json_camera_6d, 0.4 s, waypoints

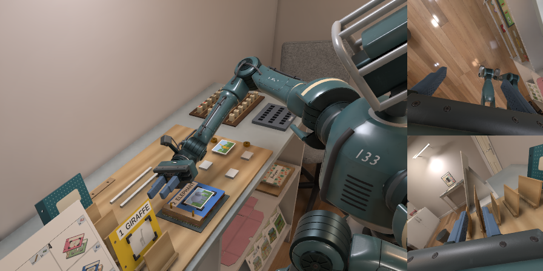R -118 150 1145, -43 52 -74, -84 7 54, 30. L 128 305 607, -3 87 49, -28 -48 83, 110. Base. Camera 827, 2 -87 -49
{"right": {"position": [-0.118, 0.150, 1.145], "rotation": [-0.331, -0.852, -0.405, -0.839, 0.069, 0.539], "gripper": 0.030}, "left": {"position": [0.128, 0.305, 0.607], "rotation": [-0.961, 0.116, -0.253, -0.277, -0.481, 0.832], "gripper": 0.110}, "base": [0.000, 0.000, 0.000]}

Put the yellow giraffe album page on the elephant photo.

{"right": {"position": [-0.138, 0.171, 1.115], "rotation": [-0.331, -0.852, -0.406, -0.839, 0.069, 0.540], "gripper": 0.030}, "left": {"position": [0.128, 0.306, 0.607], "rotation": [-0.960, 0.117, -0.253, -0.278, -0.481, 0.832], "gripper": 0.110}, "base": [0.000, 0.000, 0.000]}
